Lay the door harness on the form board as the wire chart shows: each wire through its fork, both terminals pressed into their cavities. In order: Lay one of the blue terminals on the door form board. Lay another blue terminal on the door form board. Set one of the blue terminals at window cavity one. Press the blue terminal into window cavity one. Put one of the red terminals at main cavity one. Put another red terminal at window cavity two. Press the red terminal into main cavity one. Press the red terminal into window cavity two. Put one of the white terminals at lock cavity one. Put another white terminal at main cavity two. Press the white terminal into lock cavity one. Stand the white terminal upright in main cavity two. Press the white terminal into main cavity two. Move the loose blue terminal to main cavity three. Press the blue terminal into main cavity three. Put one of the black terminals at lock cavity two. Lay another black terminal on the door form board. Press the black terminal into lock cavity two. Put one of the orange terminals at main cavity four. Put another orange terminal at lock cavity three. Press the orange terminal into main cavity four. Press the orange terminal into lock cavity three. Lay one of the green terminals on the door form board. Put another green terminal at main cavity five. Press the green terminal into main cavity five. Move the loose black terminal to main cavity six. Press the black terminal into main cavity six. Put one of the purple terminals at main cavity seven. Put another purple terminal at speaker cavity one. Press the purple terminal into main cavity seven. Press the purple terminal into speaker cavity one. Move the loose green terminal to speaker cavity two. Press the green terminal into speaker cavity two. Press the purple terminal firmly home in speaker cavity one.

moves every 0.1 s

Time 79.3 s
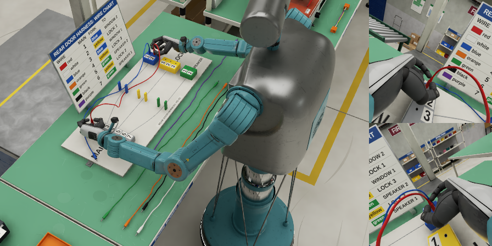C550 R459844647414534461458499591008t519531607i519562608m507545564e574811614 L404844544490535593599501510006t518468606i518439608m506456566e495814469

Rm500500506 Lm500500506
Rt499501500m500500506 Lm500500505
Rt499503500i500496500m500499506 Lt500496500i501504500
R501500501t499505500i500495500 Lt500495500i501505500
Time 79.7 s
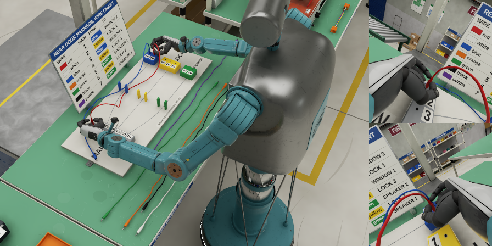C550 R459844647414534461458499591005t518533607i518561608m507544572e574811614 L404844544490534593599501510005t518467607i518439608m507457573e495814469

Ri500495500
R501500501i501494500 L500500499i500505500
Rt500497499i501495499 Lt500503500i500505500
R500502500t500501498i500497498 L500502500t500499498i500503498
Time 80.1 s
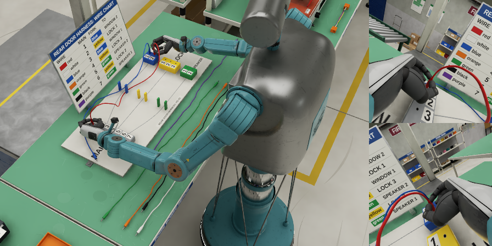C550 R460844647414534461458499591000t518535607i519555609m507543574e574811614 L404844544490534593599501510000t518465607i519444608m507457574e495814469

R500504499t501509494i501492494m500500497 L501504501t501491494i502508494m500500497
R500507498t502516490i503488491 L502506502t502484490i503512491
R500509498t502517490i503486490m500500497 L502509501t502482489i503514490m500500497
R500512497500499499500t502517491i504485490m500500497 L501511501t502484491m500500497
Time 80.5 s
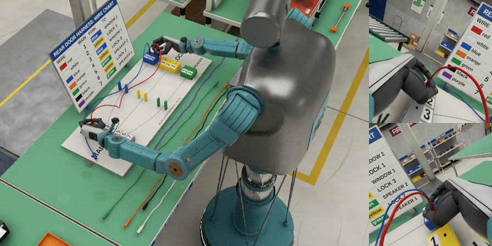C550 R459844647414534461459498591000t519537604i519554606m507544571e572812612 L404844545490534594599502510000t519462604i519446606m507457571e495814470

R500513498t501517491i503484489m500500497 L502513501t501484492i503516490m500500497
R500512498m500500497 Lm500500497
Rm500500497 L502511500m500500497
hold
